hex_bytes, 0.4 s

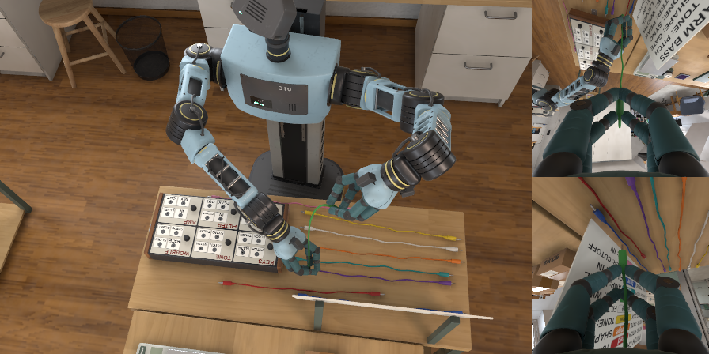R 22 1232 408, 53 74 -41, 61 0 79, 2, tips 19 -5 131, 19 13 131, -19 5 130, -19 -6 130. L 81 916 428, -67 74 -8, 13 1 -99, 0, tips 19 3 131, 19 -6 132, -19 -10 130, -19 8 130. Base. Camera 1383, -7 87 48, 100 8 0

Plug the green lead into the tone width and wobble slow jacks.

8C7783720800800800FFF8008008008008008008008008008008008007F27CC835800800800FFF800800800800800800800800800800800800800800800
